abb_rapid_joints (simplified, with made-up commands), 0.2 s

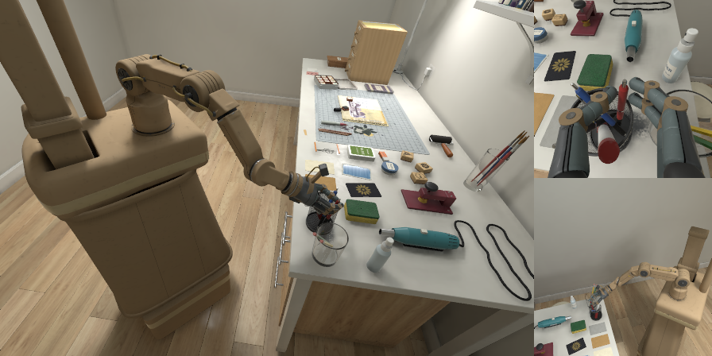R joints 73 76 63 103 42 -57, 338 -491 127, 73 -52 -45, -59 -81 -2, 11, tips 0 -13 123, 10 13 124, -10 12 124. Torso joints 464. Camera -113 -727 609, 49 56 -66, 79 -61 7
MoveAbsJ [73.1,76.1,63.0,102.8,42.4,-57.4], v10, fine, tool0;
g_MoveTo 11.5;
Set_thumb [0.0,-13.4,122.9];
Set_index [9.7,13.1,123.5];
Set_middle [-9.7,11.9,123.8];
Set_torso [464.0];

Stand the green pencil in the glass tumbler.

MoveAbsJ [73.1,76.2,62.9,102.8,42.4,-57.4], v10, fine, tool0;
g_MoveTo 19.9;
Set_thumb [0.0,-17.9,122.9];
Set_index [9.7,17.1,123.5];
Set_middle [-9.7,16.5,123.8];
